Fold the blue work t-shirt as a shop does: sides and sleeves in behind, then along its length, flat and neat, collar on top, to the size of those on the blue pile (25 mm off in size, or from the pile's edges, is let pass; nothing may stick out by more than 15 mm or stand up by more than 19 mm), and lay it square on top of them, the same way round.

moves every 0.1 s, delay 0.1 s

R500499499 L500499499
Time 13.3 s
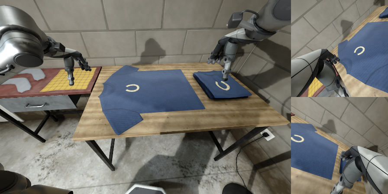C544 R568548342500600500513500599104t509490633i525612635m507613635r489613631e639529284 L426565357500600500488500401104t509510633i525388635m507387635r489387631e358559288 E507544

B503498505
B511494518
B521489535
R502502502 B530485550
B537482561
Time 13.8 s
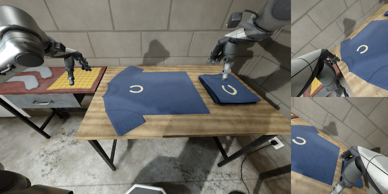C544 R569548343500600500513500599104t509490633i525612635m507613635r489613631e640529281 L426565358500600500488500401104t509510633i525388635m507387635r489387631e359559291 E507544

B540480567
B540480566
B536482560
B529485550
B520490535
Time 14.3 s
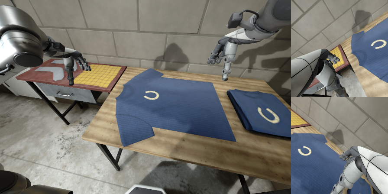C544 R568549342500600500513500599104t509490633i525612635m507613635r489613631e639529279 L426565357500600500488500401104t509510633i525388635m507387635r489387631e358559289 E507544

B510495517
hold
hold
hold
hold
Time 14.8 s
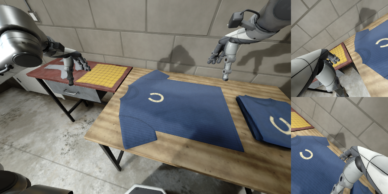C544 R568548342500600500513500599104t509490633i525612635m507613635r489613631e639529284 L426565357500600500488500401104t509510633i525388635m507387635r489387631e358559288 E507544

hold
hold
hold
hold
hold
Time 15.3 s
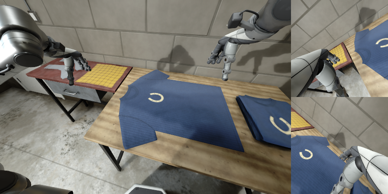C544 R568548342500600500513500599104t509490633i525612635m507613635r489613631e639529284 L426565357500600500488500401104t509510633i525388635m507387635r489387631e358559288 E507544

hold
R500498499 L500498499
R500492499e500494501 L500492499e501494502
R501484498e500485501 L500483498e501485502
R501477498e500479501 L501476498e501478502
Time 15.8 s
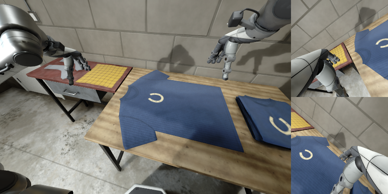C544 R568548342500600500513500599104t509490633i525612635m507613635r489613631e639530284 L426565357500600500488500401104t509510633i525388635m507387635r489387631e358560288 E507544

R500474498e499477501 L501473498e501476502
R500474499e498478502 L500474499e501477503
R501478499e499481501 L500479499e501481502
R501486499e501485501 L500486499e501486500
Re501492501 Le500493501
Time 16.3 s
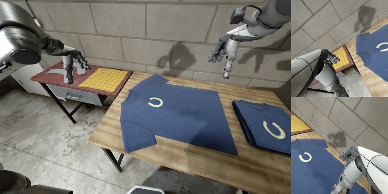C544 R569547342500600500513500599104t509490633i525612635m507613635r489613631e639529284 L426564357500600500488500401104t509510633i525388635m507387635r489387631e359559289 E507544

hold
R500500499
hold
L500498499
R502500498t500502501i500498501m500497500r500497500 L502499499t500497501i500503501m500503500r500503500
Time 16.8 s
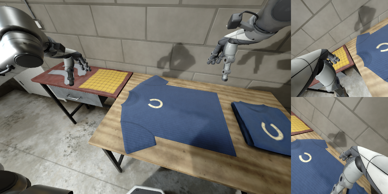C544 R568549342500600500513500599104t509490633i525612635m507613635r489613631e639529284 L426566357500600500488500401104t509510633i525388635m507387635r489387631e358559288 E507544

R507504496500501500500t501506501i500494501m500494500r500494500 L505503500500501500500t501494501i500506501m500506500r500506500
R513510494t501509500i500491500m500491500r500491500 L510507501t501491500i500509500m500509500r500509500
R519516492500502500500t502510500i500492499m500490500r500490500 L515511502500502500500t502490500i500510500m500510500r500510500
R524522489500503500500t502510500m500489500r500489500 L518516502500503500500t502491499i500509499m500511500r500511500
R527526488500503500500t502510500i500495499m500489500r500489500 L521520503501503500500t502491500i500510500m500511500r500511500
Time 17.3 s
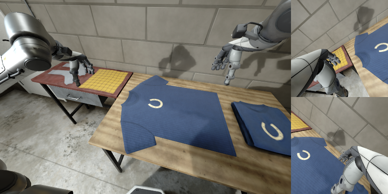C544 R574554340500600500515500599084t510501634i525601636m506602635r489602631e643531278 L431570358500600499485499401084t511499634i525399636m506398635r489398631e360561291 E507544

R528529487500503500500t502510500i500493500m500489500r500489500 L522523503501503500500t502490500i500510500m500511500r500511500
R528531488500503500500t502511500i500490500m500489500r500490500 L522524504500503500500t502489500i500510500m500511500r500510500
R527532489500503500500t501504500i500490500m500495500r500495500 L521524503500503500500t500496500i500501500m500501500r500505500
R526532489500503500500t501504500i500495500m500495500r500496500 L520525503500503500500t501483498i500509499m500504499r500504500
R525533489500503500500t500503500i500495500 L519526503501503500500t500500501i500502500m500502500
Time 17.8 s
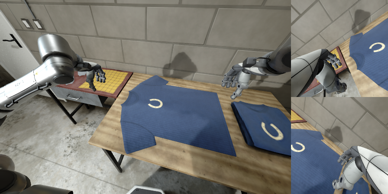C544 R589571334500600500520500598057t513514634i525589635m506587635r489588631e652535260 L442583360500600500480500402059t513486634i525411636m506411635r489412631e365570297 E507544

R523533490t500507500 L518526503501503500500t500499500i500503500m500504500r500502500
R521534490500502500500t500499500i500499500 L518527502
R520534491501502500500t500499500i500499500 L517527502500501500500t500501500
R518535492501502500500t500499500 L516528502500502500500
R517535492 L515529502
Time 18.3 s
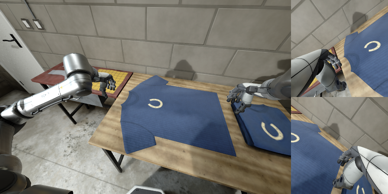C544 R601589330500600500524500597052t513516634i525585635m506584635r489586631e655535243 L452597362500600500476500403052t513483634i525415635m506415635r489414631e372581301 E507544

R516535493500501500500 L514529501
R515535494 L513529501
R513536494 L513530501
R512537494 L512530500
R511538495 L511531500
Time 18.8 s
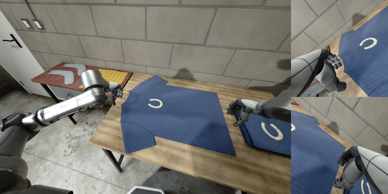C544 R609609327500600500525500597051t513517634i525585635m506584635r489586631e656537236 L459614364499600500475500403052t513483634i525415635m506415635r489414631e377592301 E507544

R510539495 L510532500
R508538496 L510532500
R506535496 L508529500
R505529497 L506525499
R503522498 L504518499
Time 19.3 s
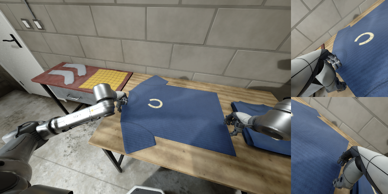C544 R613629325500600500525500597051t513517634i525585635m506584635r489586631e657545236 L465630364499600500475499403052t513483634i525415635m506415635r489414631e383602298 E507544

R502514498 L502511499
R500505499 L500505499
hold
hold
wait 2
R499498499
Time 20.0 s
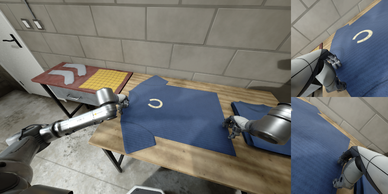C544 R614635325500600500525500597051t513517634i525585635m506584635r489586631e657549236 L466635364500600500475500403052t513483634i525415635m506415635r489414631e384606297 E507544

L498498499
R499498499
hold
hold
R499503499 L501504499
R498507499 L502508498
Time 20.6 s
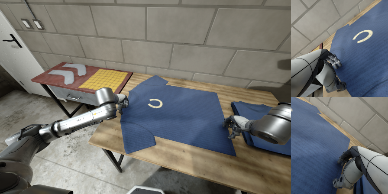C544 R614634325500600500525500597051t513517634i525585635m506584635r489586631e657549236 L465634364500600500475500403052t513483634i525415635m506415635r489414631e384605297 E507544

R498510499 L503510498
R499509499 L503509498
R499505499
R499501499 L500502499
hold
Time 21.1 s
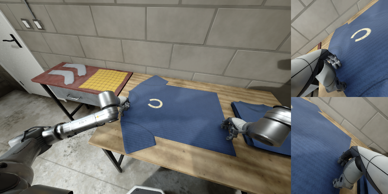C544 R614639325500600500525500597051t513517634i525585635m506584635r489586631e657552237 L467638364500600500475500403052t513483634i525415635m506415635r489414631e385608296 E507544

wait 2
R499500499 L499500499
R499501499 L499502499
R499501499 L499503499
R500501500 L499503499
R500501500 L499503499
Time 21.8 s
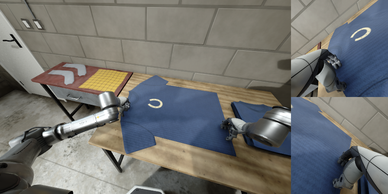C544 R614639325500600500525500597051t513517634i525585635m506584635r489586631e657553237 L467640364500600500475500403052t513483634i525415635m506415635r489414631e385609295 E507544

R499501499
R499502499 L499502499
R499502499
Li500501500
Rm500501500
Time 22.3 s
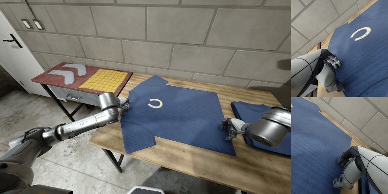C544 R614640325500600500525500597051t513517634i525585635m506585635r489586631e657553238 L467640364500600501475501403052t513483634i525415635m506415635r489414631e385609295 E507544

Rt500499500
Lm500500501
Rt500501500i500498500m500499500r500498500 Lt500498500i500502500m500501500r500502500
R499502499t501505500i500495500m500496500r500495500 Lt501495500i500505500m500505500r500505500
Rr500495500 Lr500505500
Ri500495500m500496500r500495500 Lt501495500i500505500m500505500r500505500
Rt501504500i500495500m500496500r500495500 Lt501496500i500505500m500505500r500505500
Rm500496500r500495500 Lt501496500i500505500r500505500
Rt501504500i500495500m500496500r500495500 Lt501496500i500505500m500505500r500505500
